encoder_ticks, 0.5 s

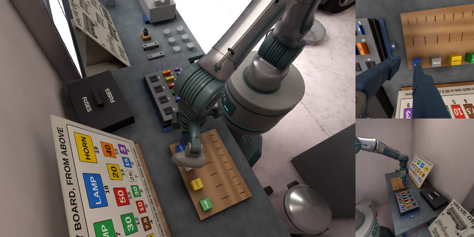R joints -30 19 101 0 59 45, 478 257 954, 0 0 -100, 26 97 0, 34. Torso joints 64. Camera 602 475 1524, -19 -45 -88, -96 26 7
1707,2266,3201,2045,2723,2562,34,64

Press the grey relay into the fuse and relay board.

1634,2329,3122,2051,2736,2400,34,64
